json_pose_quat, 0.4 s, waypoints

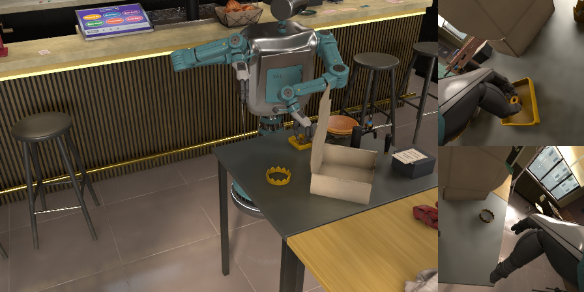R 426 -330 270, 0 0 -100, 97 -26 0, 96, tips 15 -12 123, 21 106 124, 4 106 125. L 481 -66 26, 1 0 -100, -84 -55 0, 17, tips 16 -30 124, 24 -62 125, 6 -62 125. Base. Camera 1997 -938 997, -83 26 -50, 31 95 -3
{"right": {"position": [0.426, -0.330, 0.270], "rotation": [0.000, 0.793, 0.609, -0.001], "gripper": 0.096, "thumb": [0.015, -0.012, 0.123], "index": [0.021, 0.106, 0.124], "middle": [0.004, 0.106, 0.125]}, "left": {"position": [0.481, -0.066, 0.026], "rotation": [0.000, 0.879, -0.476, 0.004], "gripper": 0.017, "thumb": [0.016, -0.030, 0.124], "index": [0.024, -0.062, 0.125], "middle": [0.006, -0.062, 0.125]}, "base": [0.000, 0.000, 0.000]}

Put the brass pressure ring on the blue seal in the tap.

{"left": {"position": [0.481, -0.067, 0.033], "gripper": 0.000, "thumb": [0.016, -0.040, 0.122], "index": [0.023, -0.058, 0.124], "middle": [0.006, -0.056, 0.123]}}
